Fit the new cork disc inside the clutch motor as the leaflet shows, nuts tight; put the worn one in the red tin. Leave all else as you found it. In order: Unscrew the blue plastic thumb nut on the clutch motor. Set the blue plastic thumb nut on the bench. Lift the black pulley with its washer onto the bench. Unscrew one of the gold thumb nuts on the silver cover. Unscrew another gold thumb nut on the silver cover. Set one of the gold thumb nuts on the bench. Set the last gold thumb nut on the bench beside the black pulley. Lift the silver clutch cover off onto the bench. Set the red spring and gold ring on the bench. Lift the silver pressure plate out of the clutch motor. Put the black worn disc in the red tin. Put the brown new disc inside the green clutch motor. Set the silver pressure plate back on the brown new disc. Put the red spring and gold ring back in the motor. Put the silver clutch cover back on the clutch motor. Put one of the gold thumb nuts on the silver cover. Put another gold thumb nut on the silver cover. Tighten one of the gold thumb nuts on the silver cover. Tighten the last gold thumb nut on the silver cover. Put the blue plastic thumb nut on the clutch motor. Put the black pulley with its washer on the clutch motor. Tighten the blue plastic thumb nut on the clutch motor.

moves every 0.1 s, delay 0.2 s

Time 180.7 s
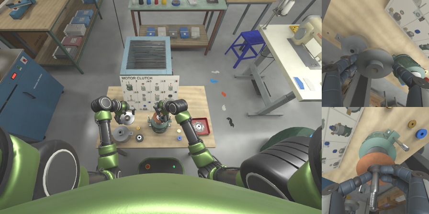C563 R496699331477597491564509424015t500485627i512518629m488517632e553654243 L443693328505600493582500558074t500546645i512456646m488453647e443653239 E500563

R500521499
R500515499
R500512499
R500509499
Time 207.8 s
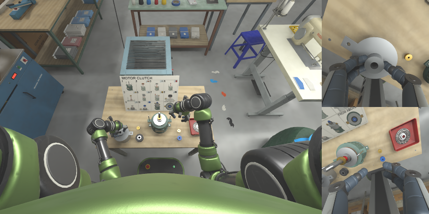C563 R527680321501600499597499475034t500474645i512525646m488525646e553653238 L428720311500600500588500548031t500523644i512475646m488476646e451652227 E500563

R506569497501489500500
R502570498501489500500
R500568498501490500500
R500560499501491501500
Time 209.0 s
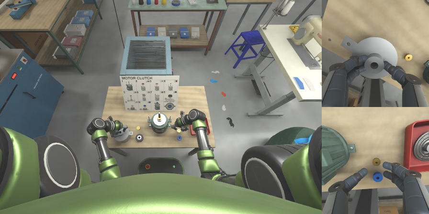C563 R532725319500600499600500500034t500474645i512525646m488525646e553653234 L428720311500600500588500548031t500523644i512475646m488476646e451652227 E500563

L500490499
L500479499
L500462499
L500447499
L500436499
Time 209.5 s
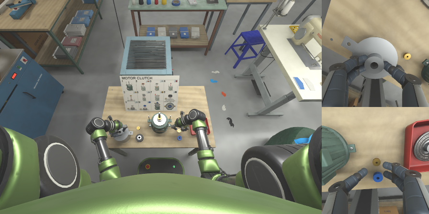C563 R532725319500600499600500500034t500474645i512525646m488525646e553653234 L428716311500600500588500548031t500523644i512475646m488476646e452651226 E500563

L501430500500499500500
L505429501
L511430503
L524436506
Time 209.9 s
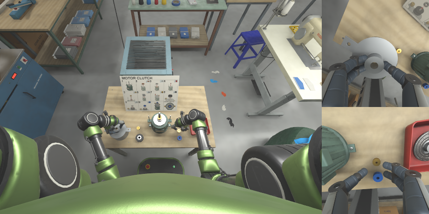C563 R532725319500600499600500500034t500474645i512525646m488525646e553653234 L428696312500600501587500548031t500523644i512475646m488476646e452651226 E500563

L536443510
L549453513t500471487m500525490
L556462515
L561467517500499499500
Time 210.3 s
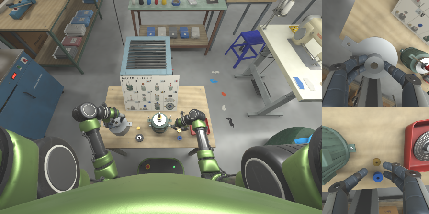C563 R532725319500600499600500500034t500474645i512525646m488525646e553653234 L436675314499600500587500549031t500523644i512475646m488476646e448652229 E500563

L562469517
L563469518
L563470517
L564474518
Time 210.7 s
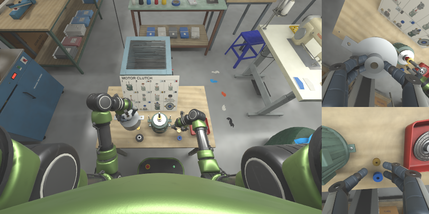C563 R532725319500600499600500500034t500474645i512525646m488525646e553653234 L455664320499600500587501549031t500523644i512475646m488476646e443653236 E500563

L565478518
L567485519500499499500
L565492518
L553498514
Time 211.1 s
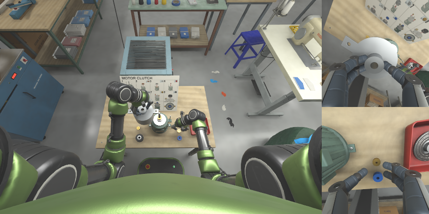C563 R532725318500600499600500500034t500474645i512525646m488525646e553653234 L477657326499600500587501549031t500523644i512475646m488476646e443653249 E500563

L538501510
L522502506
L512502503
L506501501
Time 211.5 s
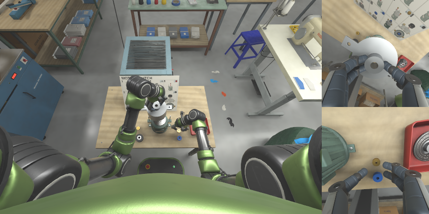C563 R532725318500600499600500500034t500474645i512525646m488525646e553653234 L493656330500600499586501550031t500523644i512475646m488476646e449652259 E500563

hold
hold
hold
L501506499500500502500
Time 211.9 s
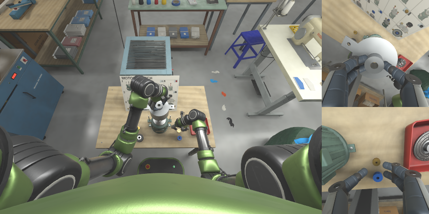C563 R532725318500600499600500500034t500474645i512525646m488525646e553653234 L496657331500600500586500550031t500523644i512475646m488476646e450652260 E500563

L501514499500500504500
L501522498
L501526498
L500529498
L500530499t500472488i500528489m500526490
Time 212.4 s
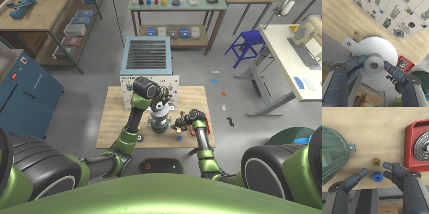C563 R532725318500600499600500500034t500474645i512525646m488525646e553653234 L496661331497600500586503550031t500523644i512475646m488476646e450652258 E500563

L499527499
L499523499
L500515499
L500507499
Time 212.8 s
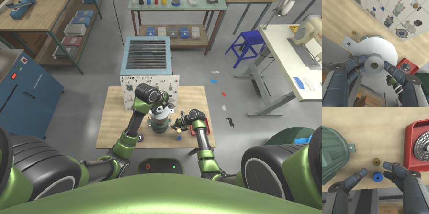C563 R532725318500600499600500500034t500474645i512525646m488525646e553653234 L497671331497600500586503550031t500523644i512475646m488476646e447653254 E500563

L500502499
hold
hold
hold
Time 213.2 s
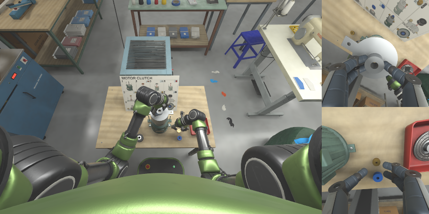C563 R532725318500600499600500500034t500474645i512525646m488525646e553653234 L497675331497600500586503550031t500523644i512475646m488476646e446653252 E500563

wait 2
L500499499
L500501499
L500504499
L500505498
L499506498
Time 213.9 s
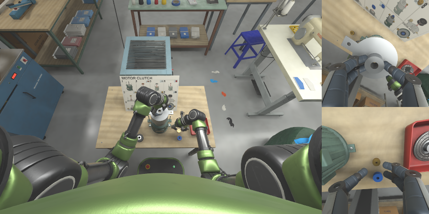C563 R532725318500600499600500500034t500474645i512525646m488525646e553653234 L497676331497600500586503550031t500523644i512475646m488476646e446653252 E500563

L500505499
L500505499
L500505499
L500506499
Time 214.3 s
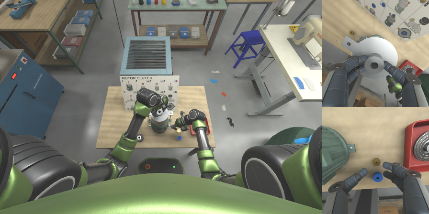C563 R532725318500600499600500500034t500474645i512525646m488525646e553653234 L497679331497600500586503550031t500523644i512475646m488476646e446653251 E500563

L499506499
L499506499
L499506499
L500506499
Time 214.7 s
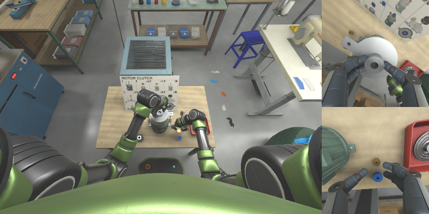C563 R532725318500600499600500500034t500474645i512525646m488525646e553653234 L497681331497600500586503550031t500523644i512475646m488476646e445653250 E500563

L500506499
L500505499
L500505499
L500505499
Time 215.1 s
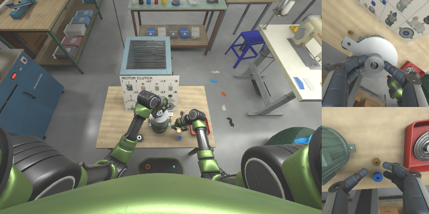C563 R532725318500600499600500500034t500474645i512525646m488525646e553653234 L497684331497600500586503550031t500523644i512475646m488476646e445653250 E500563

L500506499
L500506499
L500505499
L500505499
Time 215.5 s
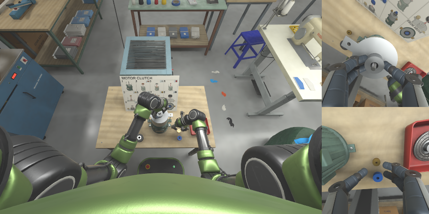C563 R532725318500600499600500500034t500474645i512525646m488525646e553653234 L497686331497600500586503550031t500523644i512475646m488476646e445653249 E500563

L500505499
L500506499
L500506499
L500506499
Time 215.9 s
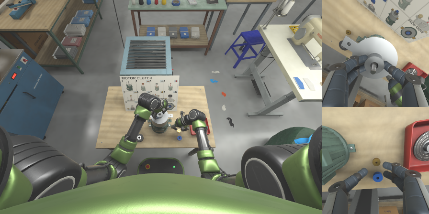C563 R532725318500600499600500500034t500474645i512525646m488525646e553653234 L497689331497600500586503550031t500523644i512475646m488476646e444653249 E500563

L500506499
L500506499
L500506499
L500504499
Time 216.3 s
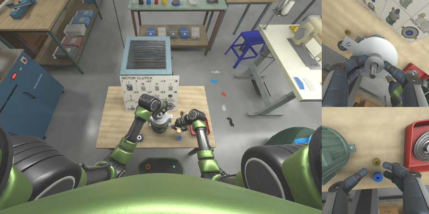C563 R532725318500600499600500500034t500474645i512525646m488525646e553653234 L497691331497600500586503550031t500523644i512475646m488476646e444654248 E500563

hold
hold
L500498499
hold
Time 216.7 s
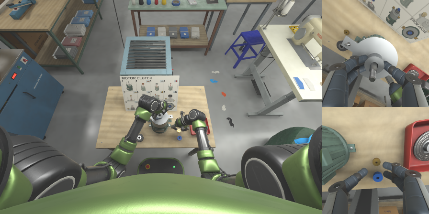C563 R532725319500600499600500500034t500474645i512525646m488525646e553653234 L497692332497600500586503550030t500523644i512475646m488476646e444654248 E500563

hold
Lt500473489i500528488m500526489
hold
hold
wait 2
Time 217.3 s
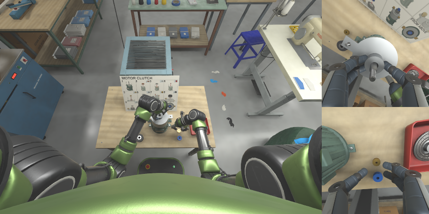C563 R532725318500600499600500500034t500474645i512525646m488525646e553653234 L497692331497600500586503550030t500523644i512475646m488476646e444654248 E500563

Lt500474489i500527489m500524490
L500501499t500487496i500513496m500512496
L500502499500501500500t500501500i500500501m500500501
Lt500502500i500499500m500499500
L500502499500501501500t500503500i500498500m500498500
Lt500503500i500497499m500497499
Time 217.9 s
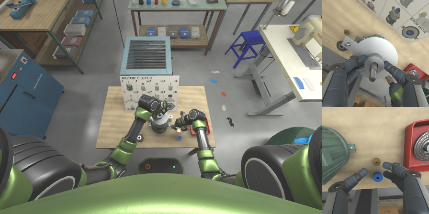C563 R532725319500600499600500500034t500474645i512525646m488525646e553653234 L497692331497600500587503550034t500525645i512473647m488475647e444654248 E500563

L500499499t500508501i500492500m500492500
L499492499m500491500
L499482499500499500500t500497501i500504501m500503501
L499470499t500495500i500505500m500504500
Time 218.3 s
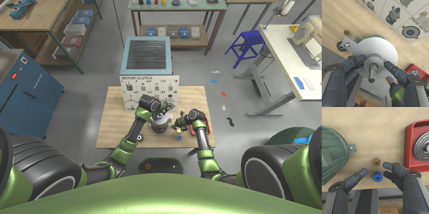C563 R532725319500600499600500500034t500474645i512525646m488525646e553653234 L497693331496600500587503549045t500531645i512468646m488470646e444654248 E500563

L500459499t500495500
L499448499
L495444498500500499500t500494498i500504499m500504499
L477458495t500499500i500503500m500503500
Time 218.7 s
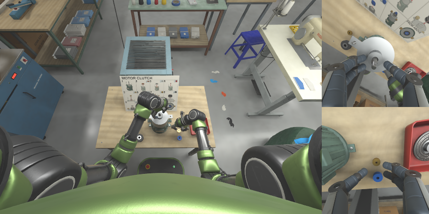C563 R532725319500600499600500500034t500474645i512525646m488525646e553653234 L497683331496600500587503550039t500527646i512472647m488472646e445653249 E500563

L458479492t500496499i500503500m500503500
L443499490t500492498i500506499m500506499
L437510489t500502500i500501500m500500501
L435516488500500500500t500504501
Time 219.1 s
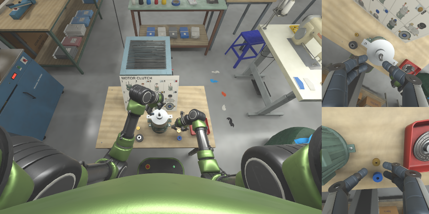C563 R532725318500600499600500500034t500474645i512525646m488525646e553653234 L488670330497600500587502550032t500524645i512475646m488475646e445653251 E500563

L437521488i500498501m500498501
L443529489500500500500
L451539491500500500500
L464551493
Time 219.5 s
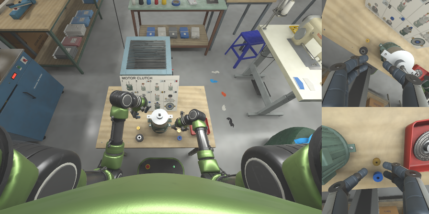C563 R532725319500600499600500500034t500474645i512525646m488525646e553653234 L467676327498600500587502550033t500525645i512476646m488475647e442654241 E500563

L477559496500500500500
L489564497
L496566498
L499567498501500500500
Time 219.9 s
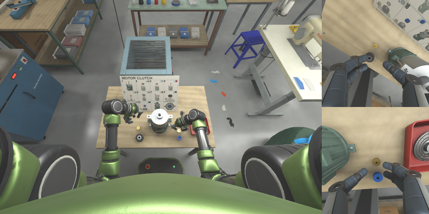C563 R532725319500600499600500500034t500474645i512525646m488525646e553653234 L456693325499600500587501550033t500526645i512475647m488475647e442653233 E500563

L500565499
L500558499501500499500
L499547499
L499531499
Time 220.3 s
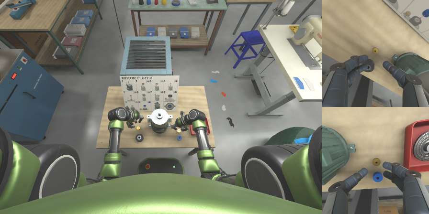C563 R532725319500600499600500500034t500474645i512525646m488525646e553653234 L455715325499600500587501550033t500526645i512475647m488475647e443653230 E500563

L500517499
hold
hold
hold
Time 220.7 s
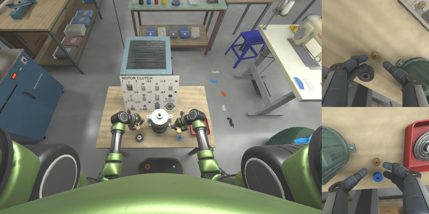C563 R532725319500600499600500500034t500474645i512525646m488525646e553653234 L455725325500600500587500550033t500526645i512475647m488475647e443653232 E500563

R500508499 L500508499
R501517499501500500500 L500516499
R501524499 L500523500
R501526500 L500524500
R500524500 L500522500
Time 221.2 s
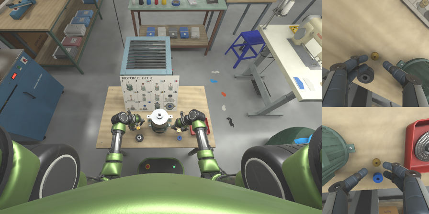C563 R532727319500600499600500500034t500474645i512525646m488525646e553653235 L455728325500600500587500550033t500526645i512475647m488475647e443653232 E500563

R500520499t500504500i500497500m500497500 L500519499t500497500i500504500m500505500
R500513499i500496500m500496500 L500513499t500496500i500505500m500506500
R500507499t500504500i500496500m500496500 L500507499t500496500i500505500m500506500
Rt500504500i500496500m500496500 L500503499t500496500i500505500m500506500
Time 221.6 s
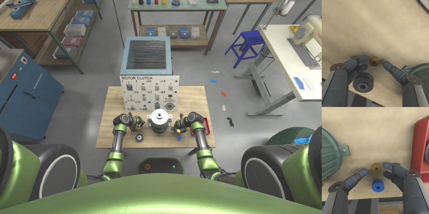C563 R532736319500600500600500500033t500474645i512524646m488525646e553653237 L455736325500600500587500550032t500525645i512476647m488476647e443653234 E500563

Rt500504500i500496500m500496500 Lt500496500i500505500m500506500
Rt500504500i500496500m500496500 Lt500496500i500505500m500506500
Rt500504500i500496500m500496500 Lt500496501i500505500m500506500
Rt500504500i500496500m500496500 Lt500501500i500505500m500501499
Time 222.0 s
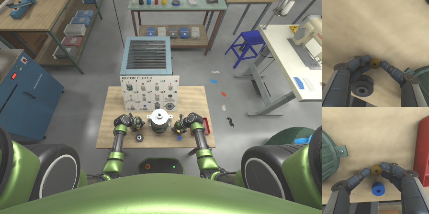C563 R532737319500600500600500500023t500480645i512519646m488520646e553653237 L455738325500600500587500550020t500520645i512482647m488483647e443653235 E500563

Rt500499500i500496500m500501500 Li500503500
R500500499t500504499i500498499m500498499 Lt500491497i500506498m500508497
Rt500512495i500492497m500491497 Lt500482493i500510495m500513495
R500498499t500513495 L500498499i500510495
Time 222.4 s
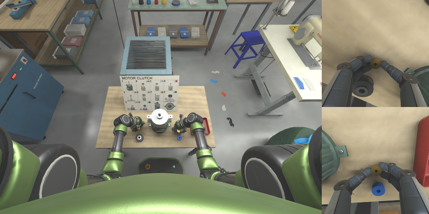C563 R532737319500600500600500500018t500482646i512516647m488517647e553653237 L455738325500600500587500550018t500520646i512486647m488485647e443653235 E500563

R500492499t500509497m500493498e500493500 L500492499m500513496e500493500
R500484499t500510496i500491497m500491497e500484500 L500484499i500511496e500484501
R500475499t500512495i500489496m500490496e500476500 L500475499t500486495m500513495e500476501
R500468499t500513495m500489496e500473499 L500468499e500473500
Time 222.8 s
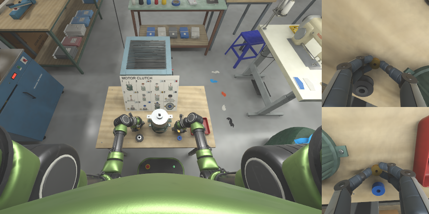C563 R532737319500600500600500500014t500484644i512516646m488516646e553653237 L455737325500600500587500550013t500517645i512486646m488486647e443653235 E500563

R500467499t500513495i500488496e500473498 L500467499e500473499
R500470499m500489496e500473499 L500469499e500473500
R501472499e500473500 L500471499e500473500
R500472500t500514494i500488495m500488496e500473500 L500472500e500473501
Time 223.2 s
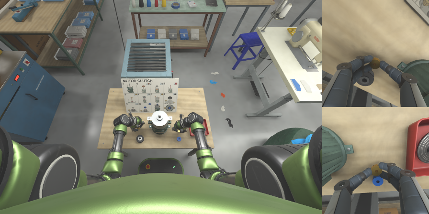C563 R532736319500600500600500500014t500485644i512516646m488516646e553653237 L455736325500600500587500550013t500517645i512486646m488487647e443653234 E500563

R500472500e500473500 L500472500e500473501
R500472500i500487495e500473500 L500473499e500473501
R500473499t500515494e500473500 L500473499e500473501
R500477499m500487495e500473501 L500477499e500473502
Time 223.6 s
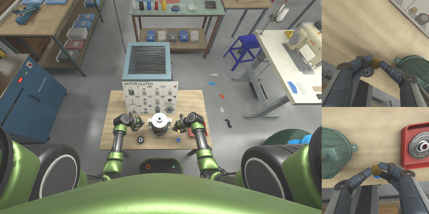C563 R532736319500600500600500500013t500485644i512515646m488515646e553653237 L455736325500600500587500550013t500517645i512486646m488487647e443653234 E500563

R500484499i500486495e500478502 L500484499e500478503
Rt500516493i500486494
Rm500486495
Rt500517493i500485494
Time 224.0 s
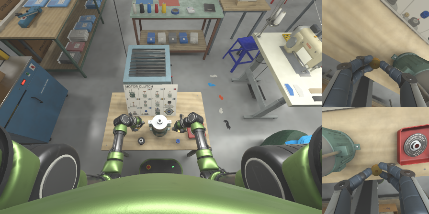C563 R532737319500600500600500500013t500485644i512515646m488515646e553653237 L455737325500600500587500550013t500517645i512486646m488487647e443653235 E500563

Rm500486494
Rt500517492
Rt500518492m500485494
R500498499i500484493 L500498499
R500491499 L500490499
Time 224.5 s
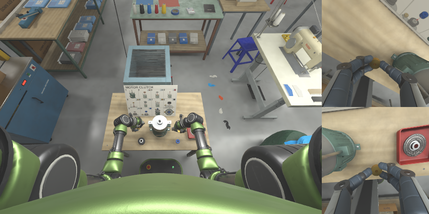C563 R532738319500600500600500500013t500485644i512515646m488515646e553653237 L455738325500600500587500550013t500517645i512486646m488487647e443653235 E500563

R500481499500499500500 L500480499
R500466499500495500500 L501464500
R497454501500491500500 L505452500500501500500
R488448507500486500500 L517447503500502499500
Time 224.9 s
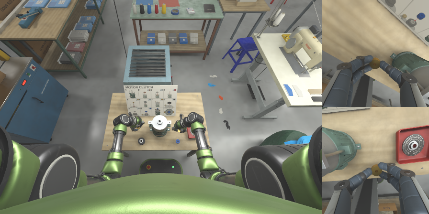C563 R532734319500600500600500501013t500485644i512515646m488515646e553653236 L455734325500600500587500550013t500517645i512486646m488487647e443653234 E500563

R476448514500484500500 L532449507
R463457523500483499500 L547458512499503500500t500485494i500513495m500515494
R456469528500483500500 L555470514t500487495i500512495m500513494
R461485525499486500500 L548486512500502500500
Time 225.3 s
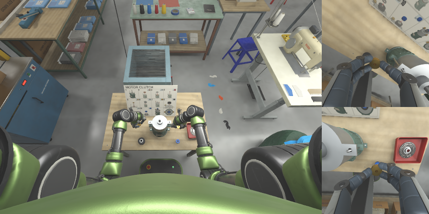C563 R527718322500600501599500516013t500485644i512515646m488515646e553653238 L461718327500600500587500548013t500517645i512486646m488487647e442653233 E500563

R472498517499489500500 L535498508500501499500t500486494m500514494
R483504509500493500500 L520504504500501499500t500483493i500514494m500515494
R490504503 L512504501t500486495i500511495m500513495
R495502501500498501500 Lt500487495
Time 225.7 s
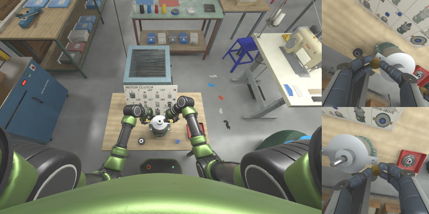C563 R516713329501600500595499531013t500485644i512515646m488515646e551653249 L476713330500600500589500546013t500517645i512486646m488487647e441653237 E500563

R498501500500499501500 L503501499
Li500511496
R500500500
hold
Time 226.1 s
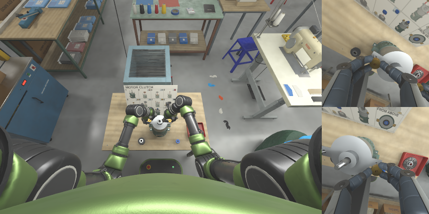C563 R514714331500600500594500534013t500485644i512515646m488515646e550653253 L478714331500600500589500546013t500517645i512487646m488487647e441654240 E500563

L500499499
hold
hold
hold
R500504499 L500505499
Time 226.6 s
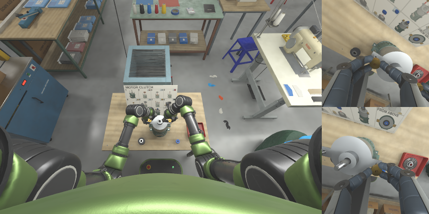C563 R514714331500600500594500534013t500485644i512515646m488515646e550653253 L478714331500600500589500546013t500517645i512486646m488487647e441653239 E500563

R500509499 L499509499501501500500
R500510499500500499500 L499511499
R500508500500501499500 L499508499501502500500
R500505499500507500500 L500506499500508500500
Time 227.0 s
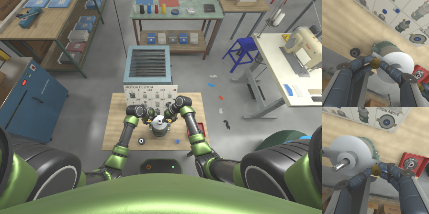C563 R514716330500600500594500534013t500485644i512515646m488515646e550653253 L478716331500600500589500545013t500517645i512486646m488487647e441653240 E500563

R500503499500514500500 L500503499500514500500
R500502499500513500500 L500502499500513500500
Rt500517493 L500500499
R500500499501503500500
